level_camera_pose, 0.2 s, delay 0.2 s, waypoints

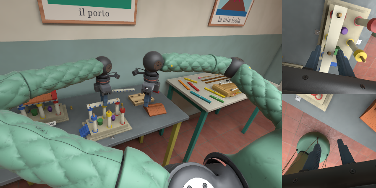R 74 439 633, 0 100 0, 32 0 95, 39. L -154 503 697, 0 100 0, 49 0 -87, 36. Camera 651, 5 53 85, 100 -9 0
R519610408500600500532500595039 L461626424500600500549500413036

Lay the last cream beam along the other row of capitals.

R517609416499600496558504581039 L452614423500600500549500413036
